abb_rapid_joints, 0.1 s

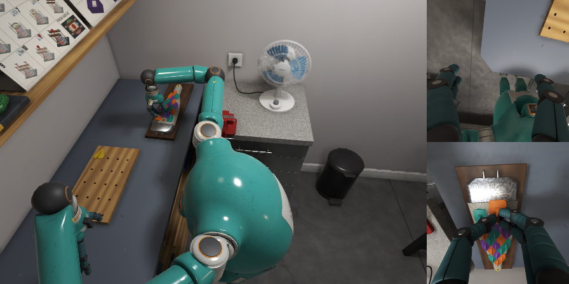R joints 122 127 -97 110 98 -93 17, 331 -561 113, -1 -11 -99, 99 -17 1, 1, tips 0 -9 146, 12 10 147, -12 8 147. L joints 123 72 -54 108 -59 115 -16, 400 189 283, 0 0 -100, 0 -100 0, 126, tips 0 75 145, 12 -74 147, -12 -74 147. Torso joints 411. Base. Camera 53 495 1002, 0 -69 -73, -100 2 -2
T_ROB_R: MoveAbsJ [121.6,126.7,-96.7,109.6,97.7,-92.7,16.9], vmax, fine, tool0;
T_ROB_R: g_MoveTo 1.0;
T_ROB_R: Set_thumb [0.0,-9.2,145.8];
T_ROB_R: Set_index [11.5,9.7,146.7];
T_ROB_R: Set_middle [-11.5,8.3,147.2];
T_ROB_L: MoveAbsJ [123.4,72.3,-53.7,107.7,-59.3,114.7,-16.3], vmax, fine, tool0;
T_ROB_L: g_MoveTo 126.1;
T_ROB_L: Set_thumb [0.0,75.1,145.4];
T_ROB_L: Set_index [11.5,-74.0,146.6];
T_ROB_L: Set_middle [-11.5,-74.0,146.6];
Set_torso [411.2];
Set_base [0.0,0.0,0.0];

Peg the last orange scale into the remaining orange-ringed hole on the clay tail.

T_ROB_R: MoveAbsJ [120.0,129.1,-97.3,107.4,96.8,-91.4,12.0], vmax, fine, tool0;
T_ROB_R: g_MoveTo 0.1;
T_ROB_R: Set_thumb [0.0,-3.2,143.4];
T_ROB_R: Set_index [11.5,5.0,144.8];
T_ROB_R: Set_middle [-11.5,3.2,145.1];
